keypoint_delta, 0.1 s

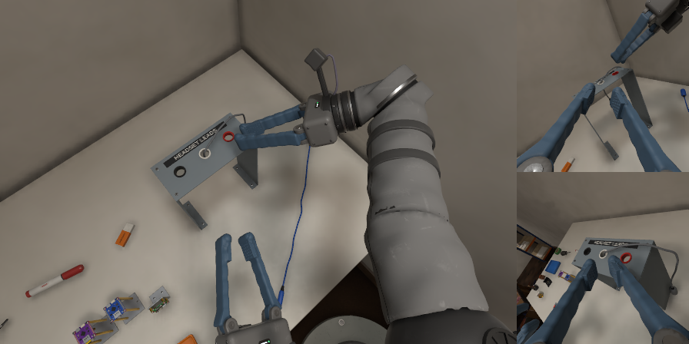R -24 469 270, -90 44 1, 22 43 88, 18. L -37 470 76, -22 3 98, 81 56 17, 25. Camera 785, 0 92 39, 100 0 0

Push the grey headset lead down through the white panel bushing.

done
